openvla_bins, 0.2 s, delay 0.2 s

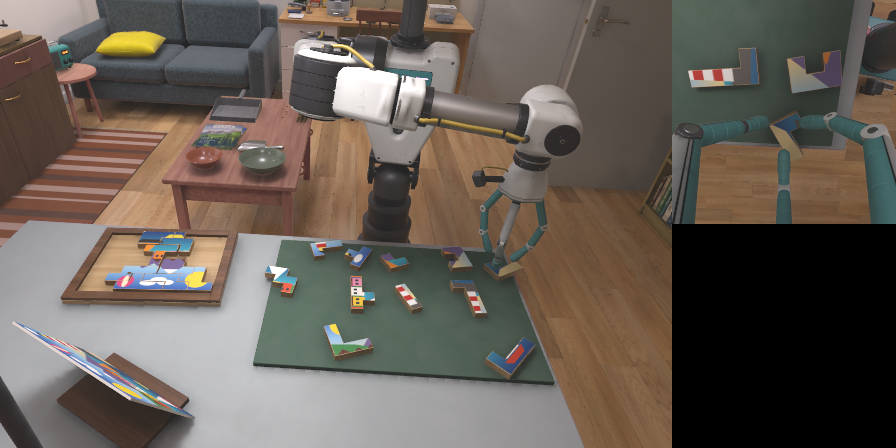R 320 62 900, -5 81 58, 49 -49 72, 41, tips 0 -27 200, 23 14 199, -23 13 200. Base. Camera 615, 4 -82 -58

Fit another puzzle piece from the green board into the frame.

129 129 128 129 128 130 60 128 128 128 128 128 128 128 128 128 128 128 128
